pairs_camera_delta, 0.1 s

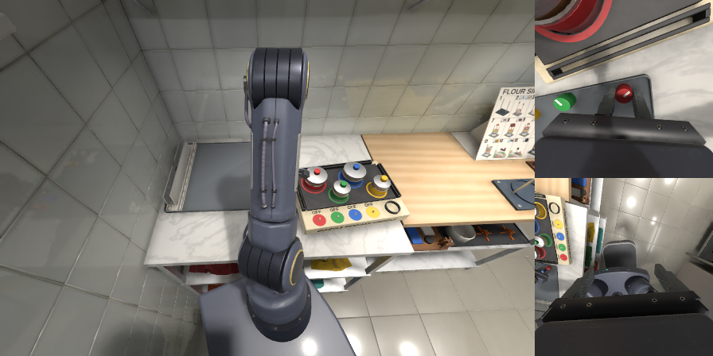R 399 156 200, 0 62 79, 38 73 -57, 110. L 39 63 827, 0 61 79, -27 76 -59, 31. Base. Head 68 52. Camera 717, 0 -61 -79

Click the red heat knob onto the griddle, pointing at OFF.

R: position x=+0 y=+0 z=+0 rotation rx=+0.1 ry=+0.0 rz=+0.0 | L: position x=+1 y=-10 z=-13 grip=-10 | base forward=+0 left=+0 turn_left=+0.0 | head pan=-0.1 tilt=+0.0
